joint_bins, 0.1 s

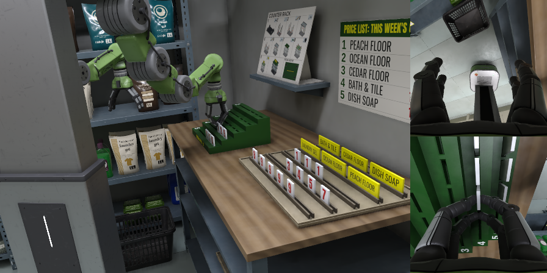R joints 16 28 13 64 131 133 0, 579 -343 91, -1 0 -100, -42 91 1, 1, tips 18 -8 146, 18 9 147, -18 5 146, -18 -6 145. L joints -10 33 32 40 49 -132 148, 639 102 167, 0 0 -100, 0 -100 0, 126, tips 18 74 147, 18 -74 147, -18 -74 147, -18 74 147. Torso joints 790. Base. Camera -852 -596 503, 93 20 -31, 18 -98 -9

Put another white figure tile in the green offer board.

128 128 128 128 128 128 128 0 128 128 128 128 128 128 128 128 128 128 128 128 128 128 128 128 128 128 128 255 128 128 128 128 128 128 128 128 128 128 128 128 128 128 128 128
